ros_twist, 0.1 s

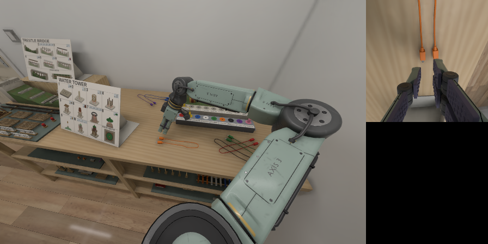R 649 174 89, -11 39 -91, -99 4 13, 18. Base. Camera 238 13 533, 72 11 -68, 15 -99 0

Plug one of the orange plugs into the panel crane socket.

twist: {linear: {x: 0.004, y: 0.001, z: -0.030}, angular: {x: 0.29, y: 0.09, z: -0.04}}
gripper: {position: 0.018}
cmd_vel: {linear: {x: 0.000, y: 0.000}, angular: {z: 0.00}}
